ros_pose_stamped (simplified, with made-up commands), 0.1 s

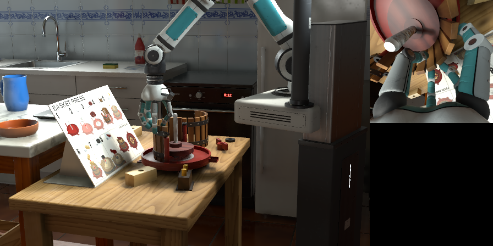R 459 277 148, 1 0 -100, 93 35 1, 36, tips 0 -23 147, 80 -26 147, 16 22 148, -16 22 148, -80 -26 147. Base. Camera -782 1650 578, 61 -76 -23, -78 -62 -2
pose: {position: {x: 0.4592, y: 0.2765, z: 0.1477}, orientation: {x: 0.568, y: 0.823, z: 0.005, w: 0.003}}
gripper: {position: 0.0357}
thumb: {thumb_x: 0.0000, thumb_y: -0.0227, thumb_z: 0.1470}
index: {index_x: 0.0799, index_y: -0.0261, index_z: 0.1466}
middle: {middle_x: 0.0161, middle_y: 0.0223, middle_z: 0.1477}
ring: {ring_x: -0.0160, ring_y: 0.0222, ring_z: 0.1477}
little: {little_x: -0.0801, little_y: -0.0257, little_z: 0.1467}
base: {forward: 0.0000, left: 0.0000, turn_left: 0.000}

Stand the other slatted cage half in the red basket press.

pose: {position: {x: 0.4595, y: 0.2770, z: 0.1536}, orientation: {x: 0.570, y: 0.822, z: 0.006, w: 0.004}}
gripper: {position: 0.0349}
thumb: {thumb_x: 0.0000, thumb_y: -0.0226, thumb_z: 0.1470}
index: {index_x: 0.0795, index_y: -0.0261, index_z: 0.1467}
middle: {middle_x: 0.0154, middle_y: 0.0211, middle_z: 0.1463}
ring: {ring_x: -0.0161, ring_y: 0.0221, ring_z: 0.1474}
little: {little_x: -0.0799, little_y: -0.0258, little_z: 0.1469}
